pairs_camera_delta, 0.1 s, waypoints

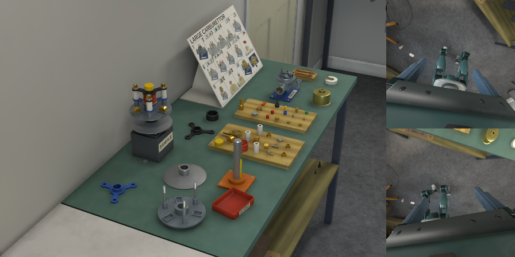R 679 -314 2020, 2 86 52, 0 -52 86, 110. L 772 -95 1678, 2 85 52, 0 -52 85, 110. Base. Camera 1198, -2 -85 -52

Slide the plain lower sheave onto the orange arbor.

R: position x=-1 y=+1 z=+0 rotation rx=+0.0 ry=+0.0 rz=-0.1 | L: position x=-1 y=+1 z=+0 rotation rx=+0.0 ry=+0.0 rz=-0.1 | base forward=+77 left=+26 turn_left=+0.4
